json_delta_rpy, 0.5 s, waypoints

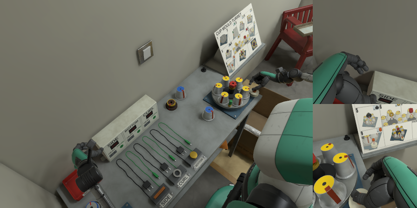R 315 -557 64, 39 50 -77, 77 -63 -1, 19, tips 26 24 124, 15 72 125, 7 43 74, -10 40 66, -21 39 60. L 653 289 245, 30 -64 -71, -91 -42 -1, 54, tips 15 -12 125, 24 -81 126, 7 -81 125, -10 -40 66, -22 -39 59. Base. Camera 145 384 1000, 45 -43 -78, -77 -63 -10

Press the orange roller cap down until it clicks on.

{"right": {"position": {"x": 1.0, "y": 0.2, "z": -14.5}, "rotation": {"roll": -1.5, "pitch": 0.2, "yaw": 0.0}, "grip": 0.23, "thumb": {"thumb_x": -28.2, "thumb_y": -3.3, "thumb_z": -1.2}, "index": {"index_x": -0.3, "index_y": -0.4, "index_z": 0.6}, "middle": {"middle_x": 0.0, "middle_y": 0.2, "middle_z": -0.6}, "ring": {"ring_x": 0.0, "ring_y": -0.3, "ring_z": -0.5}, "little": {"little_x": 0.2, "little_y": -0.1, "little_z": 0.0}}, "left": {"position": {"x": 2.6, "y": -2.5, "z": 0.0}, "rotation": {"roll": 0.2, "pitch": 0.1, "yaw": 0.0}, "thumb": {"thumb_x": 0.1, "thumb_y": 0.6, "thumb_z": 0.0}, "index": {"index_x": 0.0, "index_y": -0.2, "index_z": 0.0}, "ring": {"ring_x": 0.0, "ring_y": -0.1, "ring_z": 0.1}, "little": {"little_x": 0.5, "little_y": -0.3, "little_z": -0.9}}, "base": {"forward": 0.5, "left": 0.2, "turn_left": 0.1}}
